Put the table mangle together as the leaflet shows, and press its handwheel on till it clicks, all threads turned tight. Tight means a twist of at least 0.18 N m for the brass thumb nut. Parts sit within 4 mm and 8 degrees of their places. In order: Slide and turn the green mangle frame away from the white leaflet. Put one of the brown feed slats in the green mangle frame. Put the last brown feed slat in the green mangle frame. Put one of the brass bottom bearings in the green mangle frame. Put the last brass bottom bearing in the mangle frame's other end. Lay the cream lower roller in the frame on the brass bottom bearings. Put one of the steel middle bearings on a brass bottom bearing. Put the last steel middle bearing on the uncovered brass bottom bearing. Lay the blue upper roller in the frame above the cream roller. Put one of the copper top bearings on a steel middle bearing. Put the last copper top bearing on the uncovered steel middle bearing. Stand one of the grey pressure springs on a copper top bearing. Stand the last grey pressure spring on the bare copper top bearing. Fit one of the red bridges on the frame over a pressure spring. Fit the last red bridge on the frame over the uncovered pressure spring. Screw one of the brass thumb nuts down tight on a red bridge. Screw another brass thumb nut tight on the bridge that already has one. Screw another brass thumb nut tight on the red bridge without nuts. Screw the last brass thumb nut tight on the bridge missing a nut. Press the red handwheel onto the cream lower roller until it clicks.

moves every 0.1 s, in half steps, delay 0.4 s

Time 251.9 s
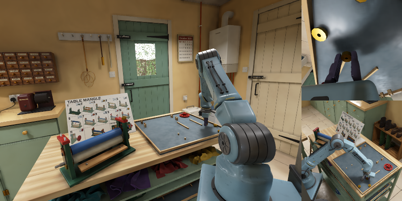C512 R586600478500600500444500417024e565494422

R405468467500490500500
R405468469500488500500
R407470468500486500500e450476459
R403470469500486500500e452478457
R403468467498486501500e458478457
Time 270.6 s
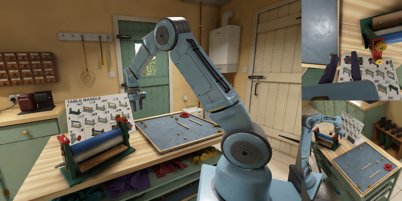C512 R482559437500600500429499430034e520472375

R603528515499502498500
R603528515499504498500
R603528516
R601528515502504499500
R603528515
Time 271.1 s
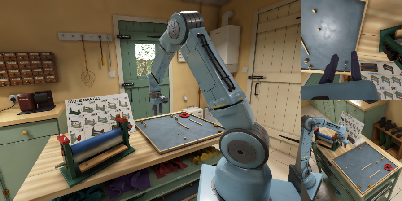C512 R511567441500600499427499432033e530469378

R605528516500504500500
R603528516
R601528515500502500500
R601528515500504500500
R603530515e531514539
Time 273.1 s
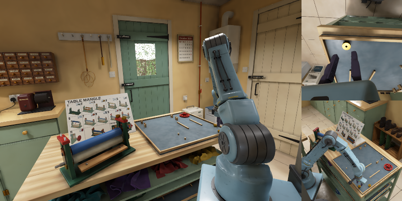C512 R600594455500600500421500438034e570482410

R500502500500508500500
R499504502500516500500
R499506504500522500500
R499508504500528500500
R499510504500530500500
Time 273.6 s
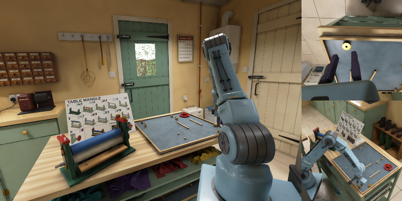C512 R600594455500600500419500441034e570482411

R499510504500522500500
R501516502500516500500
R500530500
R500542500
R500540500
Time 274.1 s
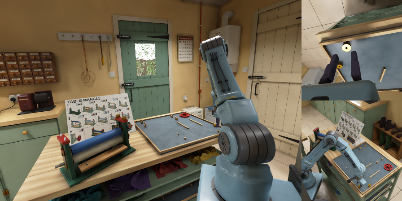C512 R600597457499600500407499463034e568485413

R500528500
R502514499
R504504501
hold
hold
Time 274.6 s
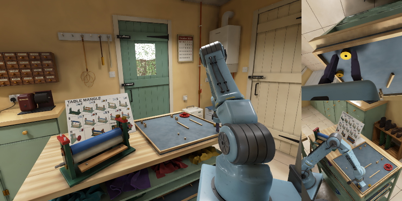C512 R600605457499600500406499465034e569489418

R501500502499500498467
hold
hold
hold
hold
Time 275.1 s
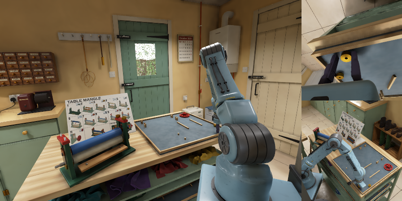C512 R601606457500600500406500465033e570490418

hold
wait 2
R498488499
R493478498
R472472489
R447472481500498500500
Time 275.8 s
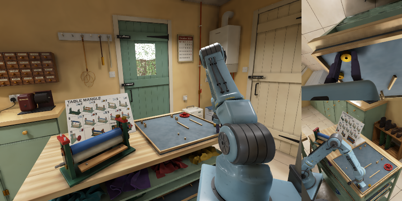C512 R601606457500600500406500465024e569490418

R420470469500490500500
R397472461500482500500
R386472457500476500500
R383472456500474500500
R383472456498472501500
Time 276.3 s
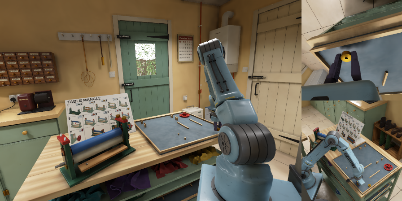C512 R590599453500600500408500462024e562483412

R383474456498472501500e442472443
R386474457501470502500e446474442
R384472458501468502500e453476440
R383472456500466500500
R386474457498466501500
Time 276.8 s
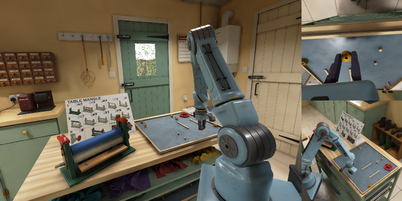C512 R561592442501600500418500442024e546473396

R383474456498464501500
R383474456500464500500
R383474456501464502500
R386474459501464502500
R386472459500464500500
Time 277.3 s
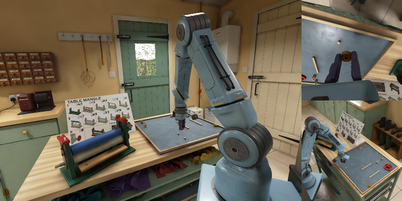C512 R529584430500600500440500420024e534468380

R386472457500464500500
R384474458498464501500
R384474458498464501500
R386474457500464500500
R385474455501464502500
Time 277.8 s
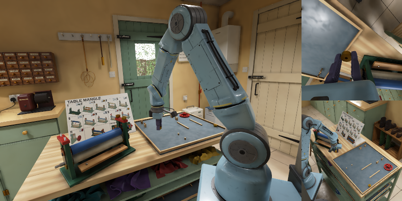C512 R497577418500600500471500404024e527467370

R386474457501466502500
R386476459500468500500
R381474456500468500500
R381474456498468501500
R386474457499470502500
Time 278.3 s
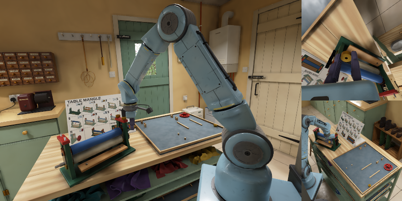C512 R465569405500600500506500400024e516471365

R386474457501472502500
R386474457500474500500
R386476457500476500500
R395482461501482502500
R408486464501488502500
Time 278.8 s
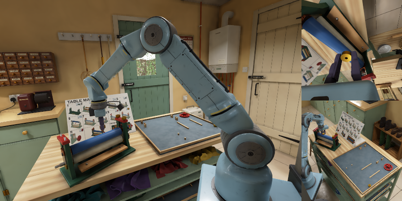C512 R433562393500600500535500406024e500481364

R432492476501494502500
R457498486
R480498495
R493500498500498500500
hold
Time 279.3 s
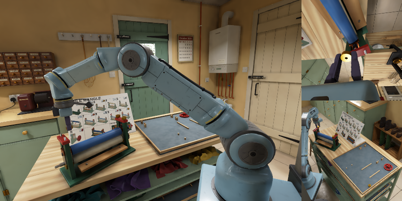C512 R405557383500600500551500414024e483499362

hold
hold
R500500500
R498504501
R498508499
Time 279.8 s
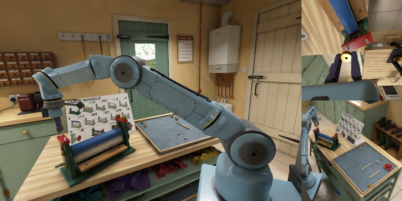C512 R401557381500600500552500414024e481502362

R499508498499500498500
R500508500
R500510500
R500510500
R500508500
R500510500
R500510500
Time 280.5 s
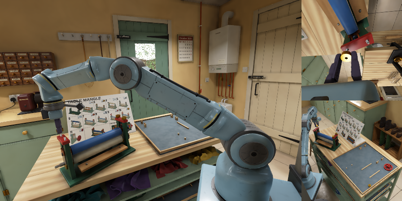C512 R401559381501600500552500414024e480503362

R500508500
R500506500
hold
hold
R498502499500512500500
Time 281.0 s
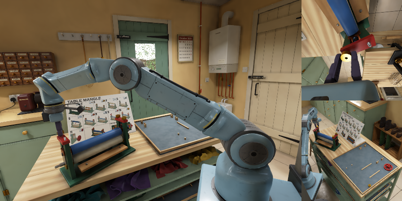C512 R401562381501600500551500414024e480503362

R498500499500526500500
R498500499501530502500
R498500499501532502500
R496500499500532500500
R496500499500532500500
R496500499500530500500
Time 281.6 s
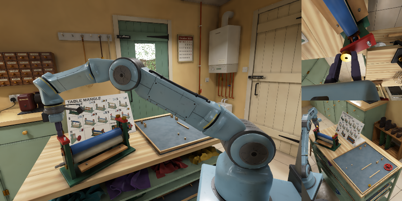C512 R401562381500600500538500408024e479503361

R496500499500530500500
R496500499500530500500
R494500500500528500510
R486500502500518500500
R477500508
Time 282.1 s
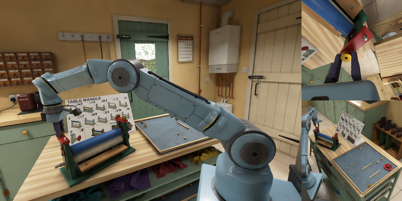C512 R400562381500600500509500400024e478505360

R479500516
R484502525
R493502531
R500502533
R510500530
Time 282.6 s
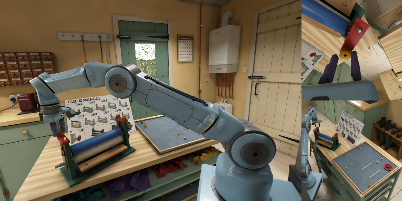C512 R396561381500600500495500400034e474512361

R516500523
R524500514
R531500507
R528498497
R527498493
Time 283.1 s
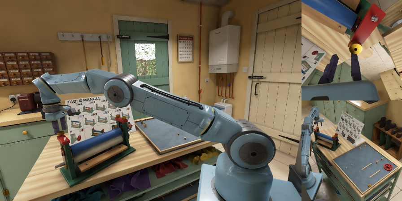C512 R396562389500600500495500400034e474515365

R523500486
R519500477e512472476
R508500469e508482475
R499500465
R491500471
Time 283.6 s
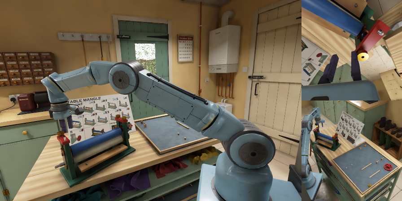C512 R403562390500600500495500400034e480503363

R481500474
R470500481
R464500495
R468500504
R473500507
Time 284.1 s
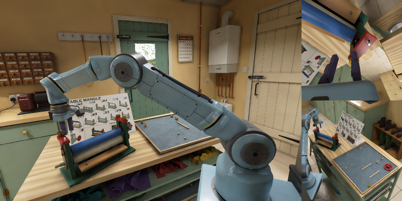C512 R404562382501600500495500400034e481501358

R475500517
R483500523
R492502531
R500502533
R510502530
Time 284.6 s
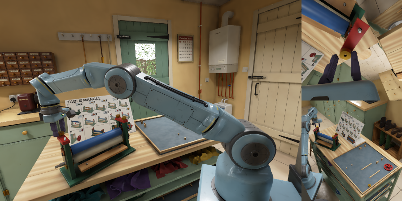C512 R396562382500600499496499400034e474512360

R516500523
R522500515
R528500505
R530498496
R527498493
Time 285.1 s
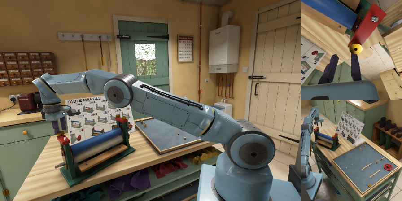C512 R396562389500600500496500400034e474515365

R523498486
R517500477
R508500469
R500500467
R489500472
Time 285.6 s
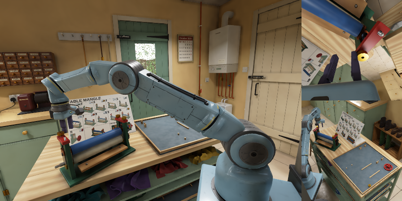C512 R403562390500600500495500400034e480503362

R481500474
R470500481
R464500497
R470500506
R471500508
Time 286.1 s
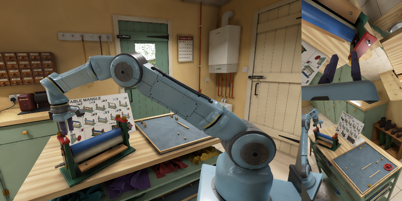C512 R405562383501600500495500400034e481501358

R475502517
R483502523
R493502531
R500502533
R510502530
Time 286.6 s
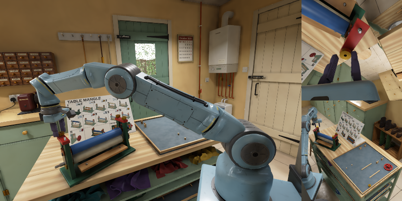C512 R396562381500600499496500400034e474512361

R517500525
R525500516
R530500505
R528498497
R527500493
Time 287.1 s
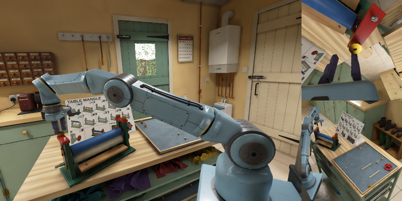C512 R395562388500600500496500400034e474515365

R523500486
R519500477
R509498471
R500498467
R491500471
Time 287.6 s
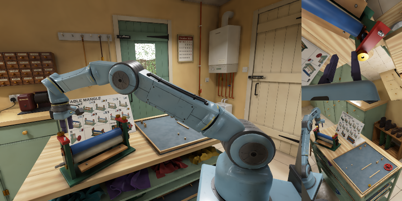C512 R403562390500600500495500400034e480503363

R481500474
R471500483
R470500495
R484502500
R494500502
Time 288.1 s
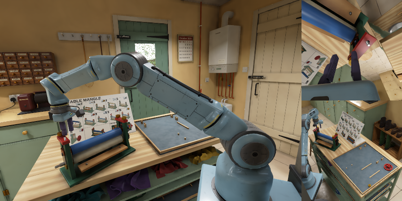C512 R404562382500600500495500400034e481501359

hold
R500500500500500500466
hold
hold
hold
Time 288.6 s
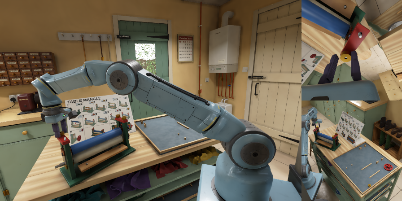C512 R400562381500600500496500400034e478506359

hold
hold
hold
hold
R500500500500502500500
R498500501500514500500
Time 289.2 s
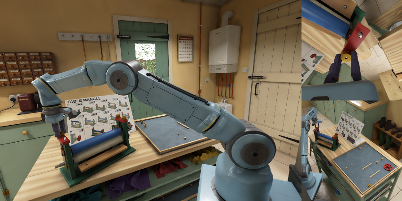C512 R400562381500600500496500400025e478506359

R496500501500524500500
R496500501500526500500
R496500501500522500500
R498500501500512500500
R498500501500504500500
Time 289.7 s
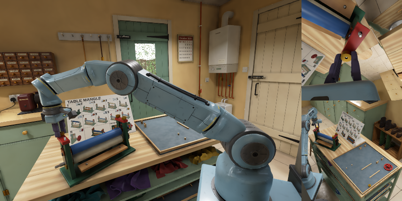C512 R399562381500600500489500401024e477506359

hold
hold
R498500501500516500500
R498500501500536500500
R496500501500554500500
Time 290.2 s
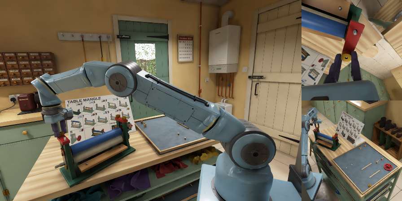C512 R399562381500600500476500403024e477507358

R495500503500570500500
R495500505500576500500
R495500505502572499500
R497500505502554499500
R499500502500536500500
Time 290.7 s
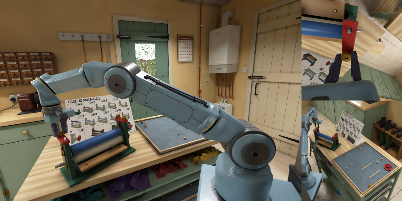C512 R398562382500600500441500420024e476509357

R501500502500528500500
R501500502500524500500
R501500502500524500500
R501500502500530500500
R499500504500546500500
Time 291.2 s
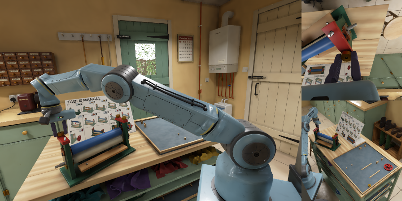C512 R397562383500600500412500453024e474511356

R500500506500566500500
R500500508500574500500
R502498508500574500500
R502498508500574500500
R504498507500576500500
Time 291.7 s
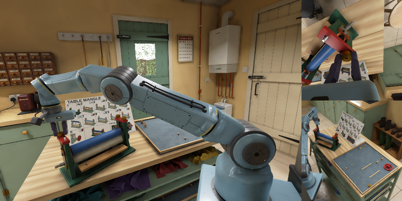C512 R397562384500600500401500487024e473513356

R504498507500576500500
R505498505500572500500
R505498503500554500500
R502498501500534500500
R502498501500526500500
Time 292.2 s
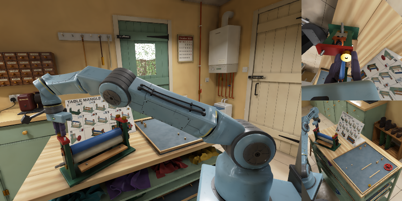C512 R397562386500600500421500561024e473514355

R502498501500524500500
R502498501500526500500
R502498501500530500500
R504498501500546500500
R507498502500560500500e495504483
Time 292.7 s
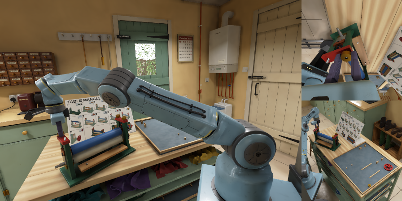C512 R398562387500600500446500584024e473513353

R506498500500552500500
R504498501500536500500
R502498499500528500500
R502498499500526500500
R502498499500524500500
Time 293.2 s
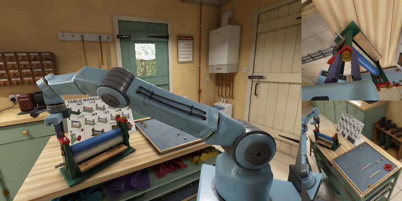C512 R399563387500600500484500599024e472514350

R498500501500490500500
R498500501
hold
hold
hold
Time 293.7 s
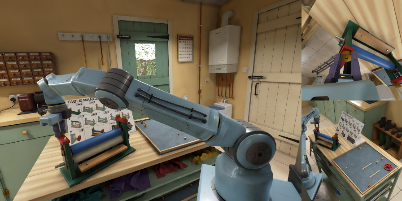C512 R400563387500600500507500600024e472514349

R502500499500510500500
R502502499500522500500
R502502499500524500500
R502502499500520500500
hold
hold
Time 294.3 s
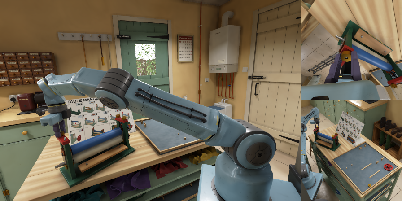C512 R400563387500600500504500600024e472514349

R500502500500502500510
R500502500500502500509
hold
hold
hold
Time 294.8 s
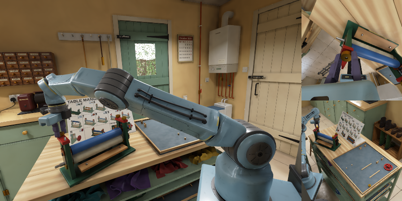C512 R400563387500600500515500599024e472514348

hold
R500486500
R503470503
R510448506
R519436510
R528444513
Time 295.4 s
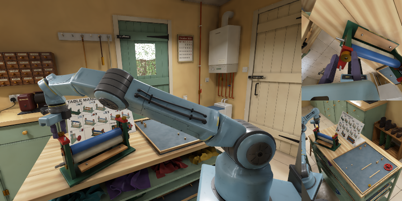C512 R400563387500600500516500599033e472514348

R538462519
R554474525
R571480533499498498500
R590492543499496498500
R604506549500496500500
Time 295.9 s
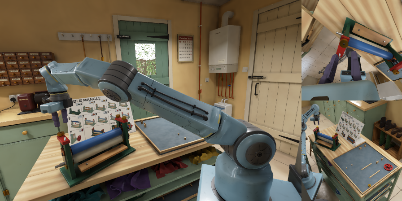C512 R405549390499600500516500599033e477506349

R610516550500496500500
R611522552500496500500
R611526554500496500500
R609526552499496498500
R611526552499496498500
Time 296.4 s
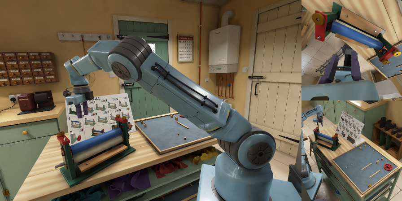C512 R431548402500600500513500599033e489489345

R611528552502496499500
R608526550502496499500e529478523
R606526551499494498500
R609528552499494498500
R611526552500496500500
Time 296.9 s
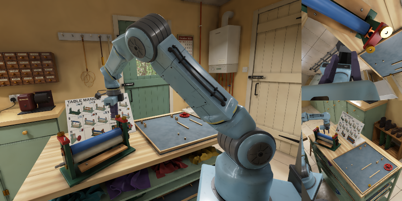C512 R458555415500600500509500600033e500479349

R608526550500496500500
R609526552500494500500
R606526551500494500500
R608528550500494500500
R611528552499494498500
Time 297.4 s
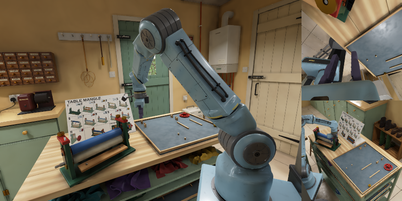C512 R491563431500600500503500600033e508474360

R608526550499496498500
R609526552500496500500
R611528552500494500500
R608526550500494500500
R606526551500496500500
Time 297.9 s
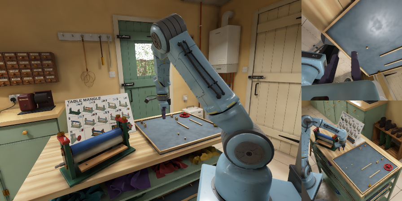C512 R521570445500600500498500600033e516475377

R611528552502496499500
R608528550502496499500
R608526550500496500500
R606526551500496500500
R609528552500496500500
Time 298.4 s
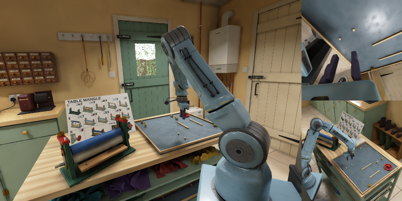C512 R551578459500600500493500600033e527480397

R608528550500496500500
R611528552500496500500
R608528550502496499500
R596528545
R580528537500498500500
